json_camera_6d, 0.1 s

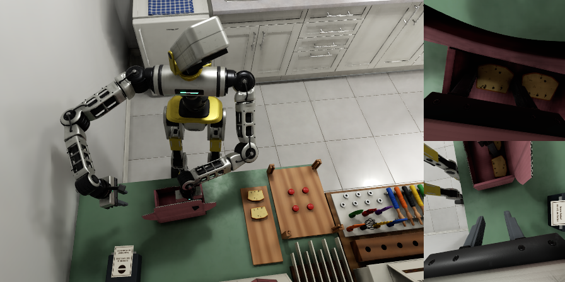R -356 232 1107, 33 41 85, 19 86 -48, 40. L -96 304 1256, 4 70 72, -98 16 -10, 68. Base. Camera 1266, 1 -49 -87
{"right": {"position": [-0.356, 0.232, 1.107], "rotation": [0.927, -0.315, -0.204, 0.186, 0.857, -0.480], "gripper": 0.040}, "left": {"position": [-0.096, 0.304, 1.256], "rotation": [0.190, 0.699, -0.689, -0.981, 0.164, -0.105], "gripper": 0.068}, "base": [0.000, 0.000, 0.000]}

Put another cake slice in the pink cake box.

{"right": {"position": [-0.356, 0.232, 1.107], "rotation": [0.927, -0.315, -0.204, 0.186, 0.857, -0.480], "gripper": 0.040}, "left": {"position": [-0.096, 0.304, 1.256], "rotation": [0.191, 0.699, -0.689, -0.981, 0.164, -0.105], "gripper": 0.079}, "base": [0.000, 0.000, 0.000]}
